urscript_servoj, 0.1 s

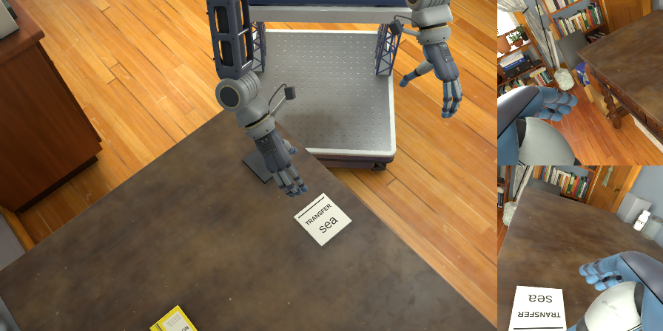R joints 15 46 13 104 101 28 -106, 775 -55 920, -1 49 -87, 97 21 11, 81, tips 13 -11 103, 18 89 104, 3 90 105, -11 90 102. L joints 20 16 11 142 15 -27 27, 639 200 1003, 38 -28 -88, -70 -71 -7, 81, tips 13 16 100, 18 -95 101, 3 -96 102, -11 -96 99. Torso joints 559. Camera 1294 -37 1911, -46 -11 -88, -9 99 -8
servoj([0.2628, 0.8103, 0.2268, 1.8173, 1.7672, 0.4949, -1.8540]) # right
rq_move(0) # right
set_thumb([0.013, -0.011, 0.103]) # right
set_index([0.018, 0.089, 0.104]) # right
set_middle([0.003, 0.090, 0.105]) # right
set_ring([-0.011, 0.090, 0.102]) # right
servoj([0.3557, 0.2744, 0.1966, 2.4765, 0.2576, -0.4677, 0.4685]) # left
rq_move(0) # left
set_thumb([0.013, 0.016, 0.100]) # left
set_index([0.018, -0.095, 0.101]) # left
set_middle([0.003, -0.096, 0.102]) # left
set_ring([-0.011, -0.096, 0.099]) # left
set_torso([0.559])

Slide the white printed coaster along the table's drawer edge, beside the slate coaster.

servoj([0.2892, 0.7616, 0.2217, 1.8691, 1.7384, 0.5172, -1.8389]) # right
set_thumb([0.013, -0.010, 0.104]) # right
set_thumb([0.013, 0.017, 0.100]) # left
set_index([0.018, -0.096, 0.101]) # left
set_middle([0.003, -0.097, 0.102]) # left
